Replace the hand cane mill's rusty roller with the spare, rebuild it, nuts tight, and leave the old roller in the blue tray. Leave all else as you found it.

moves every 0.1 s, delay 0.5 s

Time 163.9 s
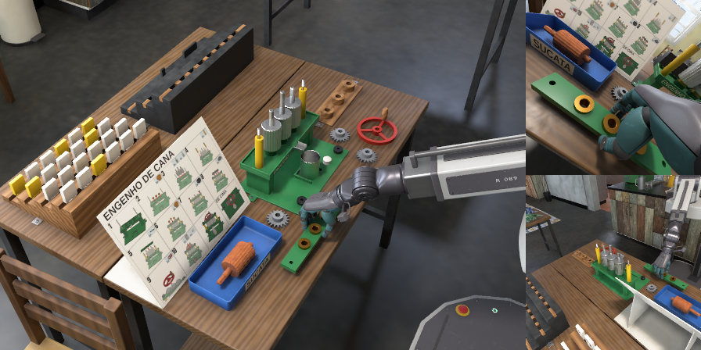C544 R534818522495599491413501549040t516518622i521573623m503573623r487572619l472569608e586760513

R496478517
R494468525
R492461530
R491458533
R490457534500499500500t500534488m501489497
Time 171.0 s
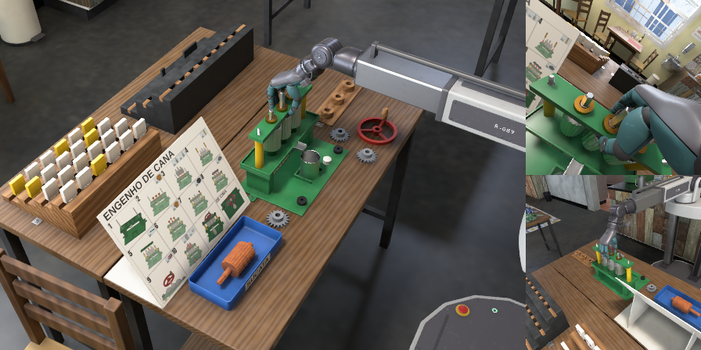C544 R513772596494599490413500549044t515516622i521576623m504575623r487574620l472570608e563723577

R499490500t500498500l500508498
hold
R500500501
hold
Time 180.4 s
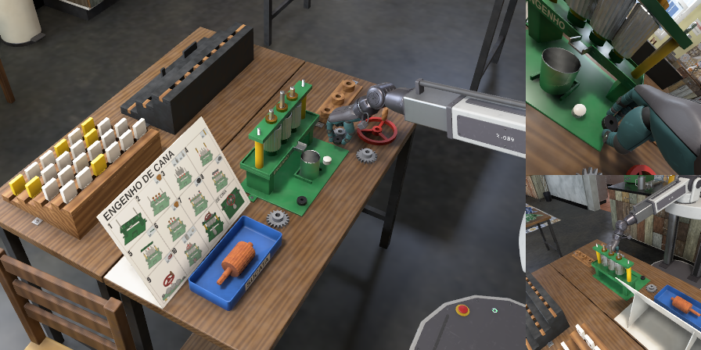C544 R557808609500600500414500551022t516530622i524567623m506565623r492529565l483531556e600752581

R489451507500499500500
R489454507
R490461506500499500500
R490470505
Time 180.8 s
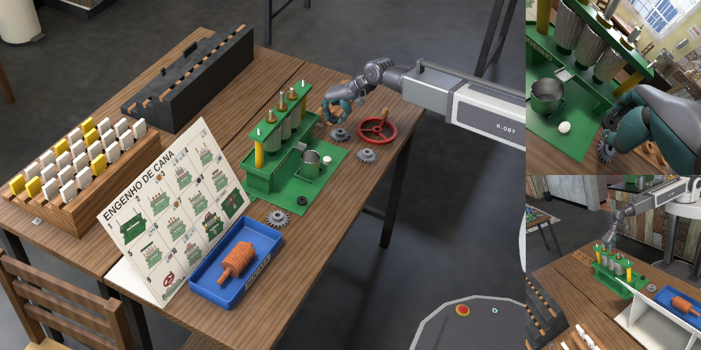C544 R552787612501600500413500549022t516530622i524567623m506565623r492529565l483531556e596734584

R487479508499498501500
R481485511
R474495515500498500500
R469502516500497500500
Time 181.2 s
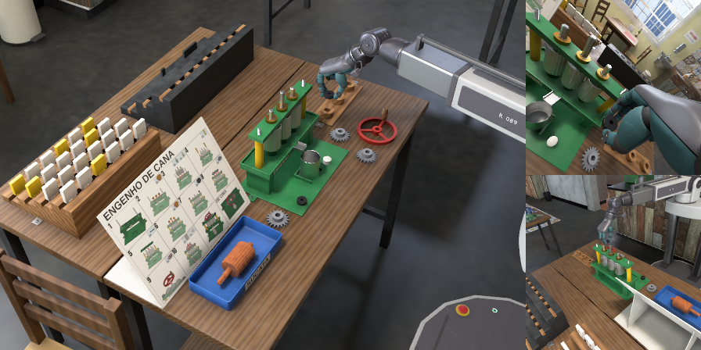C544 R548768614501600500413500549022t516530622i524567623m506565623r492529565l483531556e591717587

R472504514500497500500
R480504511
R490502506500499501500t500512496r500500498
hold
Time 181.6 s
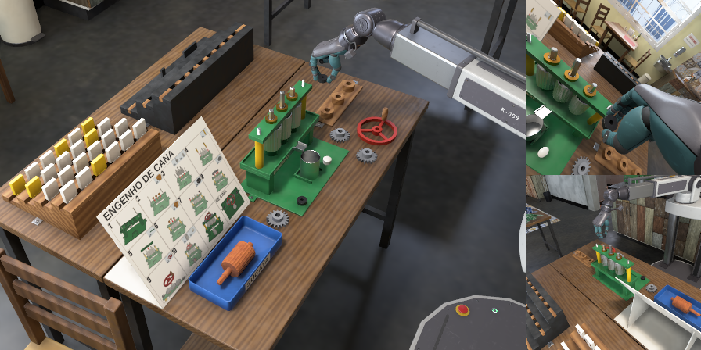C544 R541759618500600500411500546022t516530622i524567623m506565623r492529565l483531556e584712592

hold
hold
hold
R500505500501500500500
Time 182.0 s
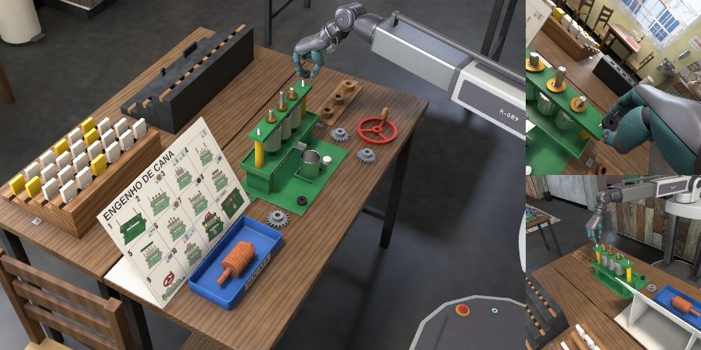C544 R530761623500600500410500543022t515530622i524567623m506565623r492529565l483531556e575713598

R499510500
R499511500
R500510501
R500510500
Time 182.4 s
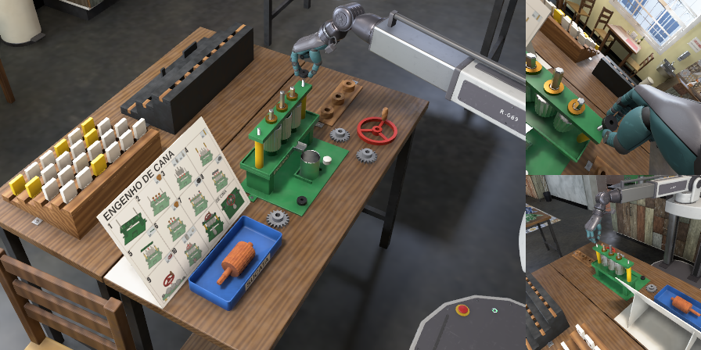C544 R531761623500600500410500543022t515530622i524567623m506565623r492528564l483531556e576713598

R500510500
R500506500
hold
hold
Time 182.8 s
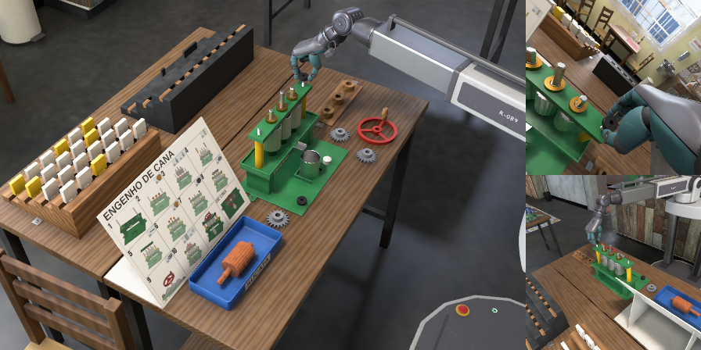C544 R530765623500600501410500543022t515530622i524567623m506565623r492528564l483531556e576716598

R500500500t501506498i499496499m500496498r500500499
Rt501500500i500499500m500499500r500500499
R500499500t500499500i500501500m500501500r499500500
Rr499500500
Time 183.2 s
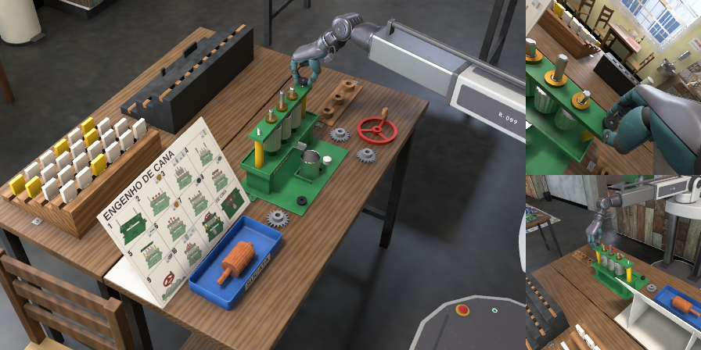C544 R530768623500600501410499543022t515530622i523568623m506566623r492528564l483531556e576719598

R500500500t500499500i500501500m500501500r500500499
R500500501t500499500i500501500m500501500r501500500
R502499507t500498500i500502500m500502500
R503499513
R500499516
R494500513i500499500r499500503l500500502
R485500489r499501509l500500508
R482500466l500500507
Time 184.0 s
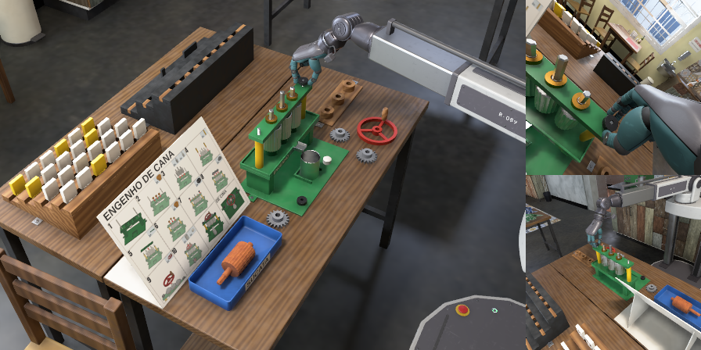C544 R531768624500600500410500543027t514527622i524570623m506568623r493528564l483531556e576718599

R496500465t506501500r499501505l499501509
R513500481500500500500t510508500r500501503
R523500513t503503500r500501503l500501502
R521500537t500501500r500501503l500501502
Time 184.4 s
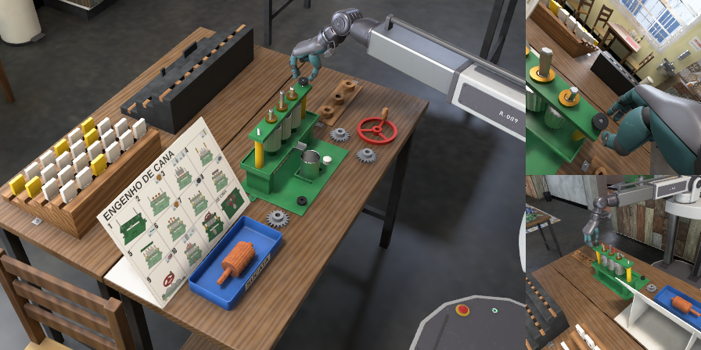C544 R529767628500600500410500543029t514526622i524570623m506570623r492528566l483530557e573718601

R505501536m499492498l500501502
R487501518i498493499l500501503
R477500487
R479500464i500499500r500501501
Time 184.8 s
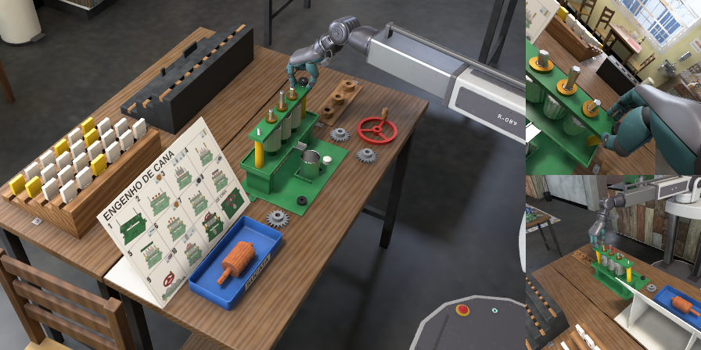C544 R531767620500600501410499543033t516526622i524570623m507577625r492530575l482531567e577718595

R496500466l500500502
R513501483t508508499
R523501514t502503500
R521500536t500501500
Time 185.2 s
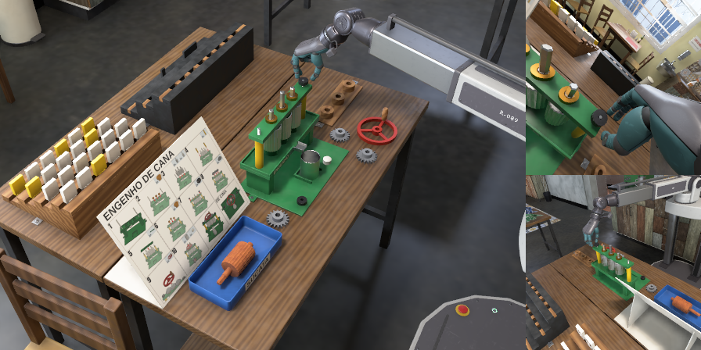C544 R528768627500600500410500543031t511524622i524569623m506569623r492531577l482532569e573718601

R505501536m499492498
R488500519
R477500488
R478500464
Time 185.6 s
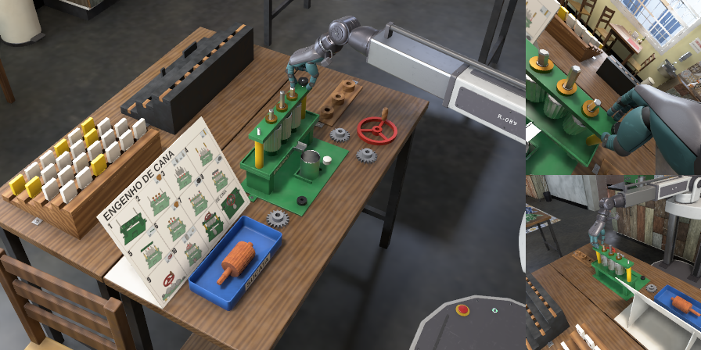C544 R531768620500600501410499543032t516526622i524569623m507577624r492532578l482532571e577718595

R496500466t505502500
R514500483t509508499
R523500514t502503500
R521500537t500501500
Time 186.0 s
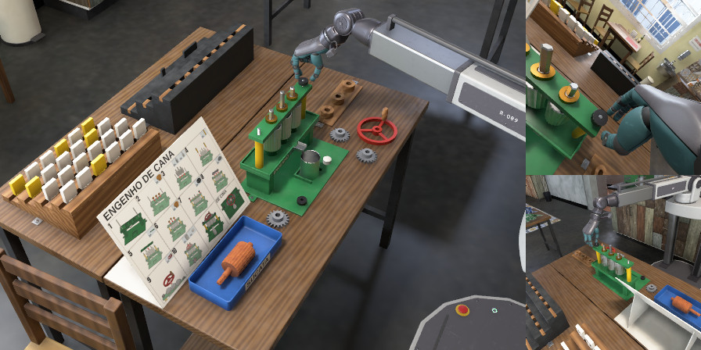C544 R530768628500600500410500543029t515526622i524570623m506569623r492532578l482532571e573718601

R506501536t499500500
R488501519
R477500488
R478500464
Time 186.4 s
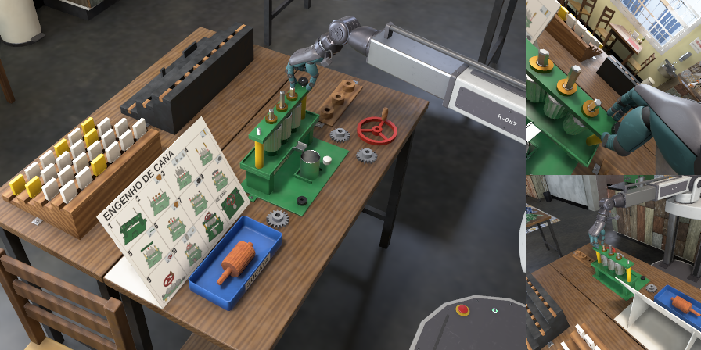C544 R531767620500600501409499542032t516526622i524569623m507577624r492532578l482532571e577718595

R496500465
R513501483t508508499
R523501514t502503500
R521500537
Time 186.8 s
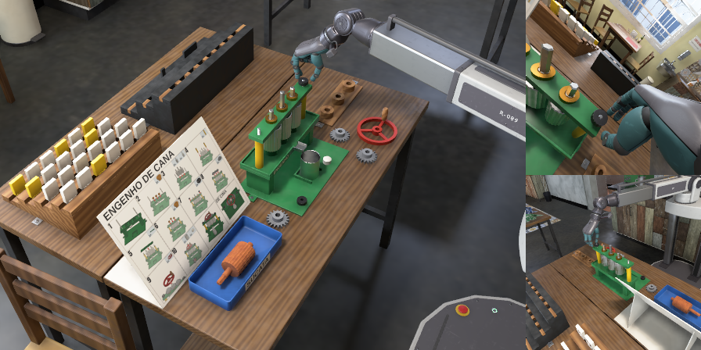C544 R529768627500600500410500543031t511524622i524569623m506569623r492532578l482532571e573718601

R506501536
R488501519
R477500488t500499500
R479500465
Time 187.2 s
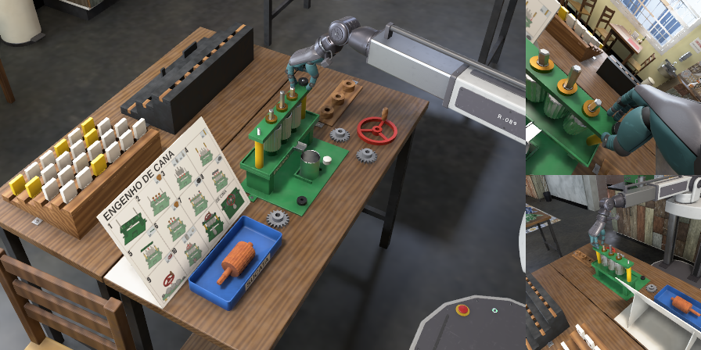C544 R530768618500600501410500543031t515525622i524569623m507573623r492532578l482532571e577719594

R496499466
R513500483t507508499
R523500513t502503499
R523500536t500501500
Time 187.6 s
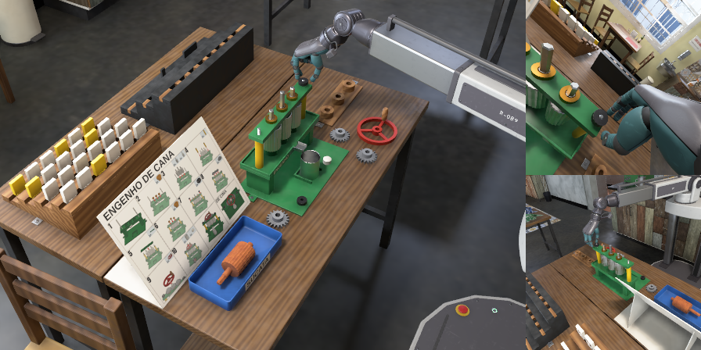C544 R530768628500600500410500543029t515526622i524570623m506569623r492532578l482532571e573719601

R516501531
R508501513m500495499
Ri498493499m500499500
Ri499495499
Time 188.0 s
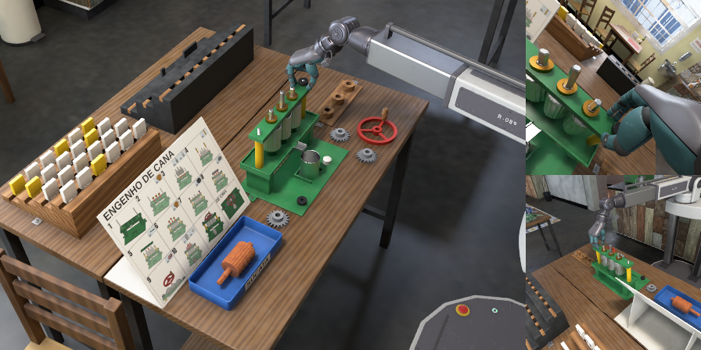C544 R531768620500600501410499543033t516526622i524569623m507577624r492532578l482532571e577719595

R498500501i499494499
R490500506
R480500506
R475500486i501500500
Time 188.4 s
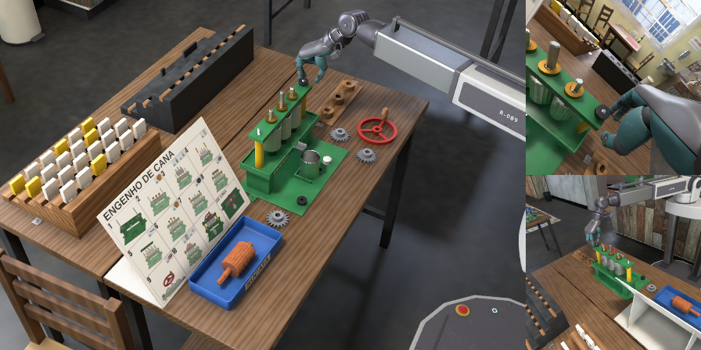C544 R535768628500600500410500543030t515525622i524572623m506569623r492532578l482532571e580719601

R479500465i501503500
R496500465
R513500483t508509499
R523500514t502503499
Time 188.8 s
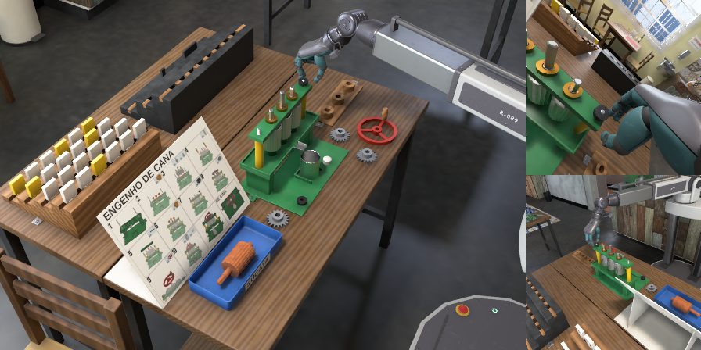C544 R531768629500600500410500543028t515525622i523566622m506569623r492532578l482532571e576719603

R522500537i500500501
R506501536
R488501519i498493500
R477500488
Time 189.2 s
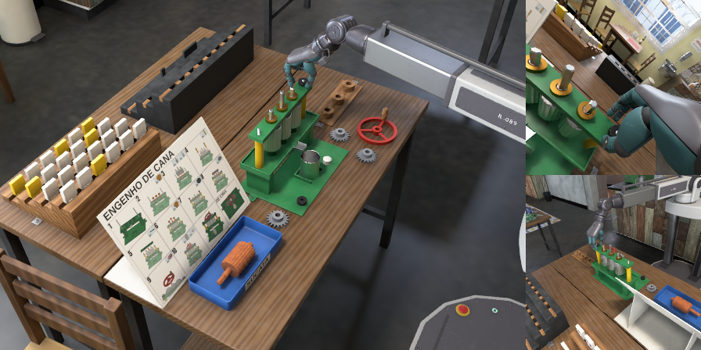C544 R528768618500600501410500543030t514524622i524569622m506569623r492532578l482532571e575719593

R478500465
R496500465
R513500482t508508500
R523500514t502503500i500501500
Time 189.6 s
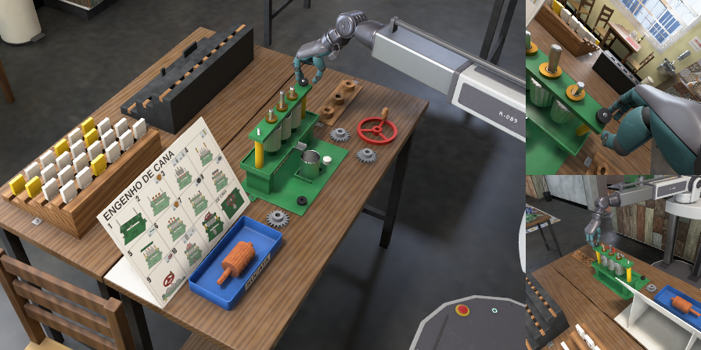C544 R532768629500600500410500543029t515526622i524571623m506570623r492532578l482532571e576719603

R521500537t500501500
R506501536t499500500
R488501519i498493499
R476500488
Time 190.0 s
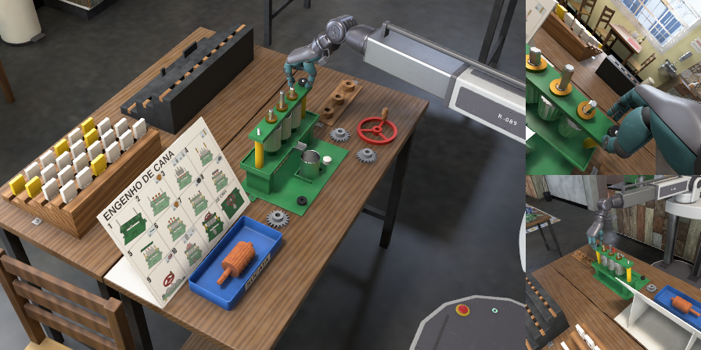C544 R529768618500600501410500543029t515525622i524569623m506570623r492532578l482532571e575719593

R478500464i500499500
R496500466t505502500
R514500483t509509499
R524500514t503503500
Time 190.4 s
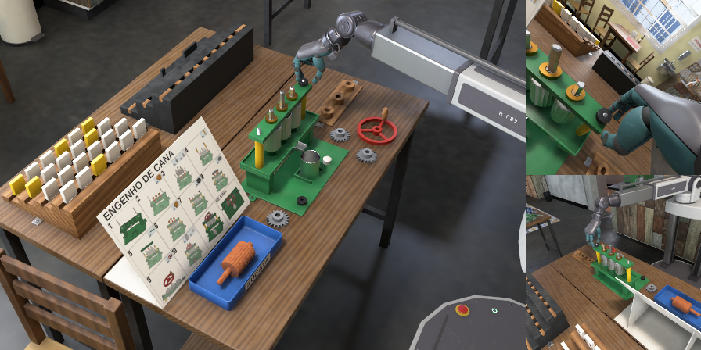C544 R532768629500600500410500543030t515526622i524571623m506570623r492532578l482532571e576719603

R521500536t500501500
R505501536
R487501519i498493499m500495499
R477500488m500499500
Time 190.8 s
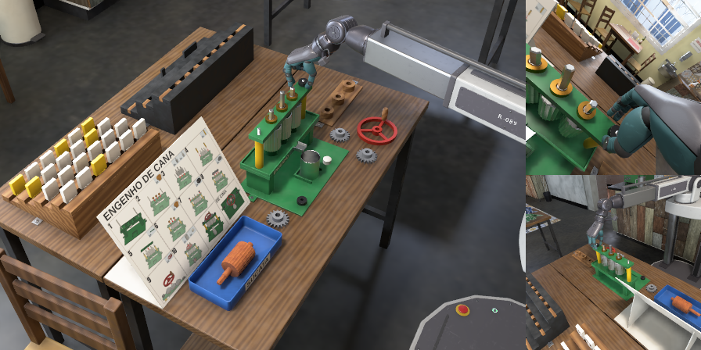C544 R528768618500600501410500543030t514524622i524569623m506569623r492532578l482532571e575719593

R479500464
R496500466m500501500
R513500483t509508499i500501500
R523500514t503503499
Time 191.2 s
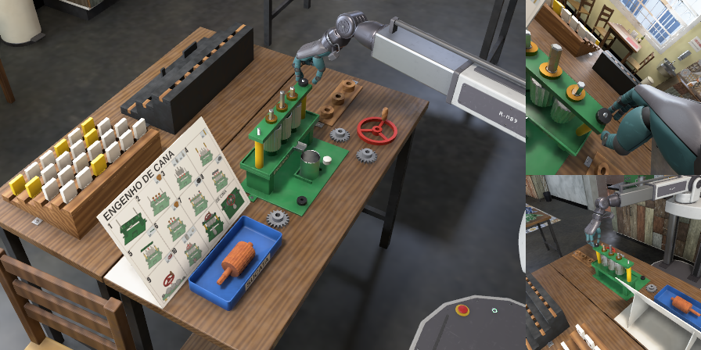C544 R531769629500600500410500543029t515526622i524570623m506569623r492532578l482532571e575719603

R521500536t500501500
R506501536t499500500m499492498
R487501519t499499500i499493500
R477500488m500499500
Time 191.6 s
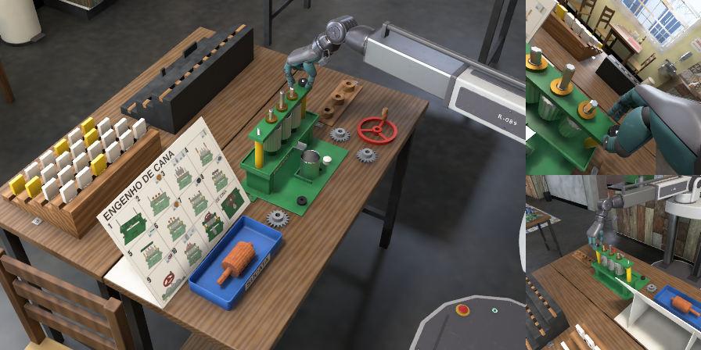C544 R529769618500600501410500543030t515525622i523569623m506570623r492532578l482532571e575719593

R479500464i500499500
R496499465
R513499482t511508500
R523500513t503503500
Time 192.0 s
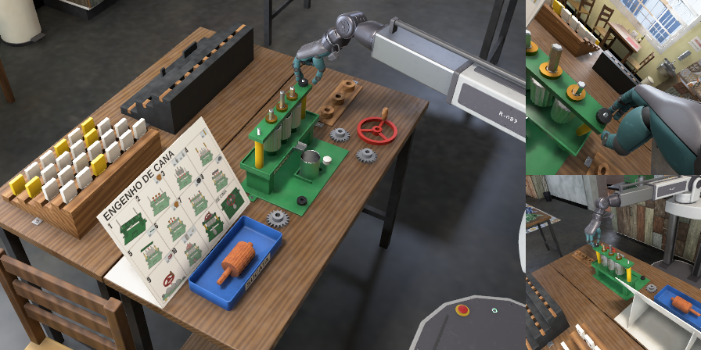C544 R532769629500600500410500543030t515526622i524571623m507570623r492532578l482532571e575719603

R522501535
R508502528t499500500m498492498
R494502508m499493498
R489501494i498494499m500499500
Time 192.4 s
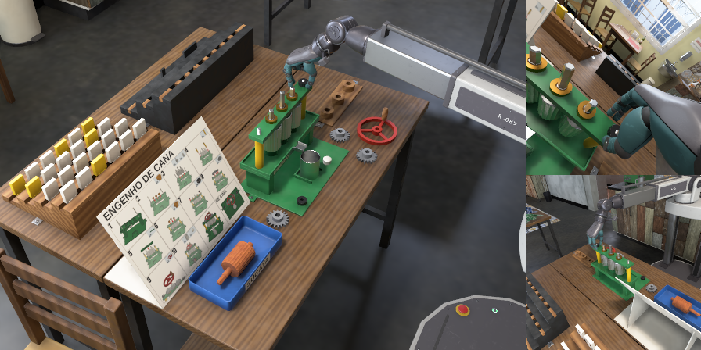C544 R528769618500600501410500543031t514524622i524569623m507570623r492532578l482532571e575719593

R492501491
Ri500499500
Ri501501500
R500500500
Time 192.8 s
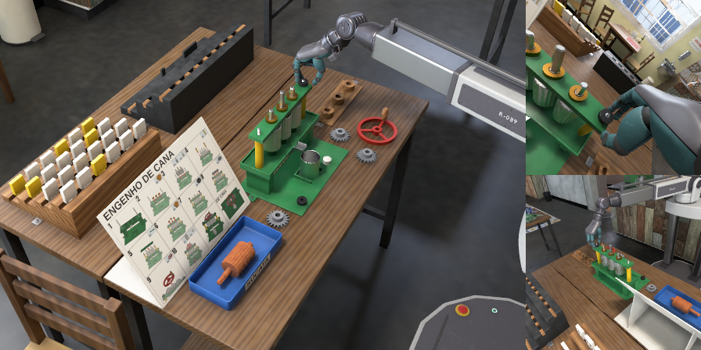C544 R532769626500600500410500543030t515526622i524571623m506569622r492532578l482532571e577720600

hold
hold
hold
Rt500503500i500499500m500496500
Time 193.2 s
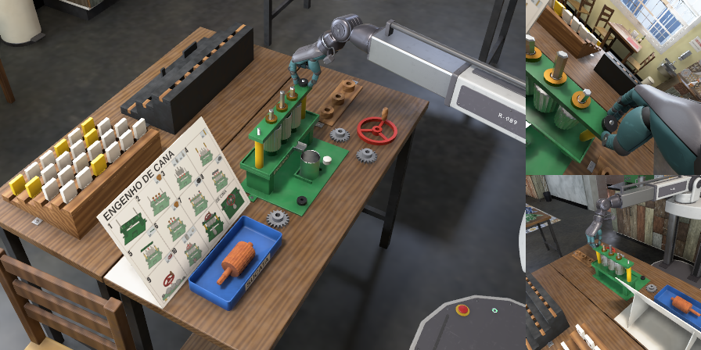C544 R530769624500600500410500543029t515526622i524569623m507570623r492532578l482532571e575720598

Rt500505500i500498500m500495500
Rt500505500m500495500
Rt500499500i500497501m500499500
Rt500499499
Ri500496500
Ri500493499
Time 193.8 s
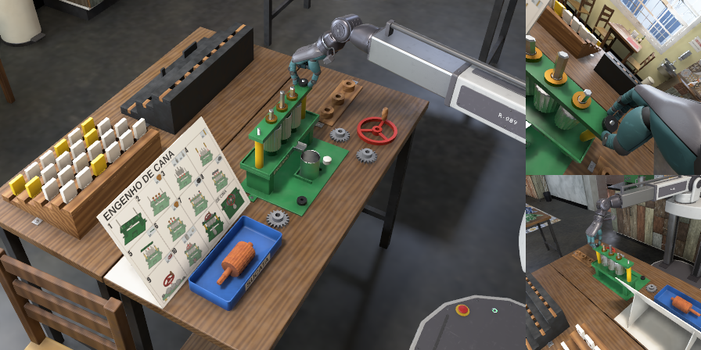C544 R530769623500600500410500543026t515527622i524569623m507567623r492532578l482532571e575720598

Rt500505499i499495499m500496499
Rt501515496i498490498m499491497r500499496l501500497
Rt502524492i498486497m499487495l502499496
Rt503525490i498485496m499487494r500499496
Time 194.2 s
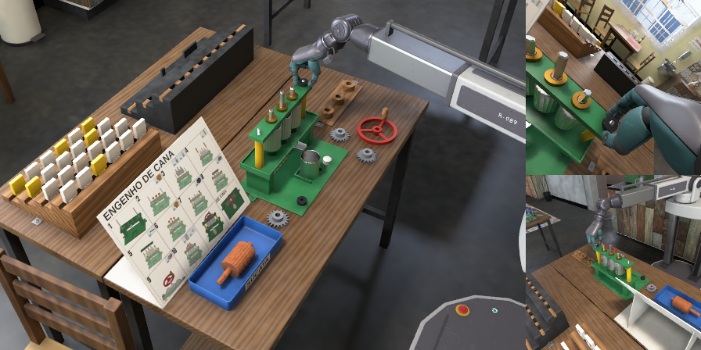C544 R530769624500600500410500543025t515526622i524566623m507567623r492532578l482532571e575720598

Rt502525491i498484496r500499496l502499496
Rm500488495r500499496l502499496
Rr500499496l501499496
Rt502525490r500499496l501499496
R500500500500503500500
R500500500500508500500r500499496l501500498
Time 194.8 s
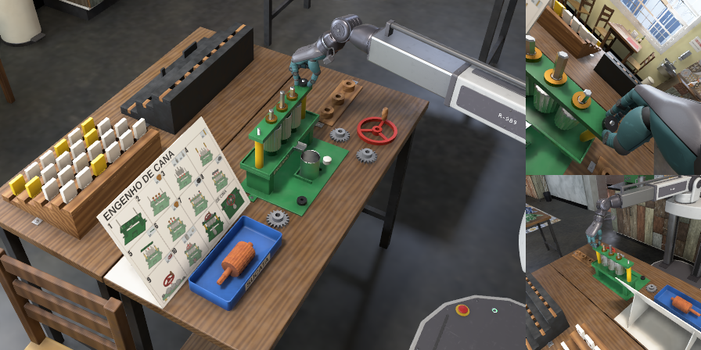C544 R530769623500600500410500543021t515529622i525564623m506564622r492530574l483531565e575720598

R500500500500516500500
R501500500500525500500r500499496l500501499
R501500501500523500500
R501499501501512500500t508524490m499486494r500500496l500501499
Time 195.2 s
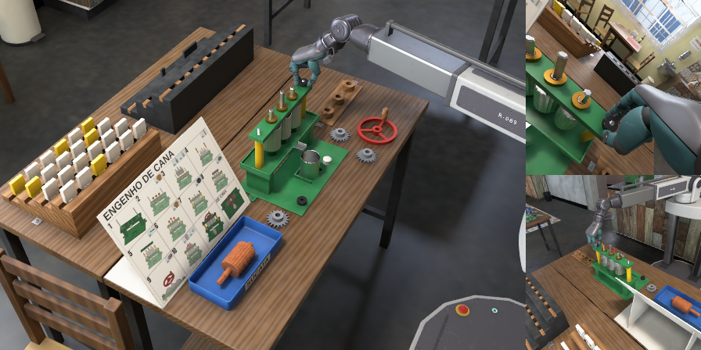C544 R530769624500600500411500545021t515528622i525564623m506564623r492529570l484529561e575720597

hold
Rt511525490l500501499
hold
R501500501500505500500t512525490i496487496r499500497
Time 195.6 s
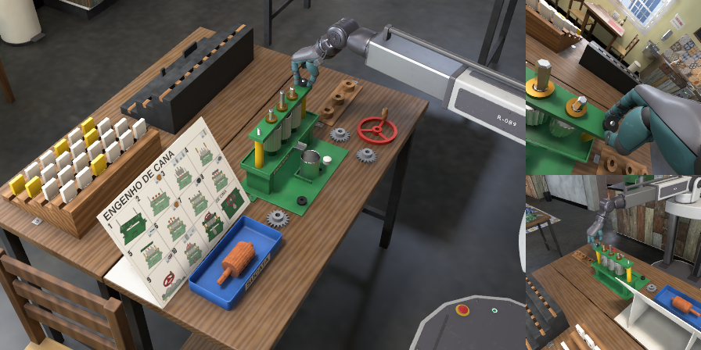C544 R530769623500600500428500569020t510529621i525562623m507565623r492528567l483530559e572720591

R501500501499515500500
R501500501500521499500
R502500501500523499500
R502499502500519500500t515525490
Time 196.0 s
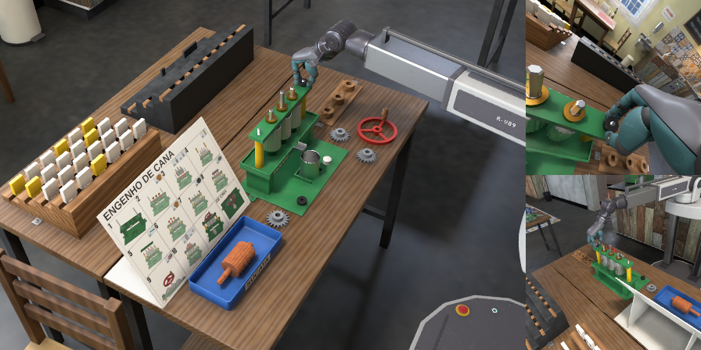C544 R530769623500600501430499572020t510529621i525562623m507565623r492529565l483531557e572720590

R502499502500510500500m498483493
Rt518526489
hold
hold
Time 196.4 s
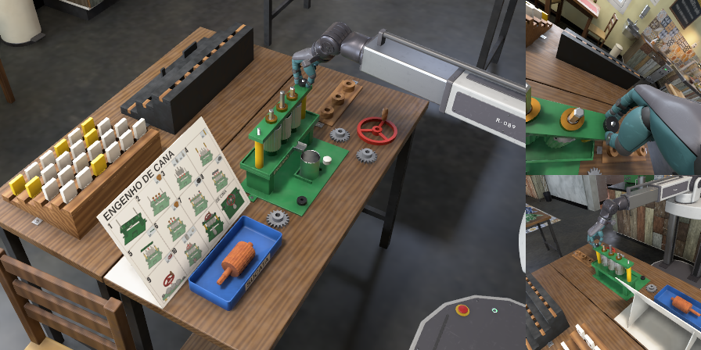C544 R529769623500600500453500588020t508530621i525562623m507567623r492528564l483531557e567720586

Rt502513496i498494499m499491497r500500499
Rt487496501i501501500m501500500r500500501l501500500
Rt486494501i501502500m501501500r499500500l500500499
Rm500501500r500500499l499500500
